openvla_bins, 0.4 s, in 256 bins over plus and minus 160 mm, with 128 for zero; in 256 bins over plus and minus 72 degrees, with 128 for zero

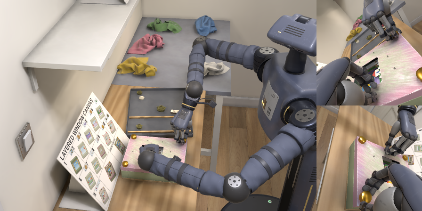R 110 146 1639, 2 81 58, -57 49 -66, 18, tips 15 30 124, 24 63 126, 6 62 125, -10 43 56, -22 42 51. L -15 232 1522, 2 63 78, -2 78 -63, 2, tips 15 -39 125, 24 -56 125, 6 -56 125, -10 -40 67, -22 -39 60. Base. Camera 1165, -2 -81 -59

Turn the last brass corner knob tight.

128 128 128 129 172 160 8 128 128 128 128 128 128 128 128 128 128 128 128 128 128 128 128 128 128 128 128 128 59 128 128 128 128 128 128 128 128 128 128 128 128 128 128 128 128 128 128
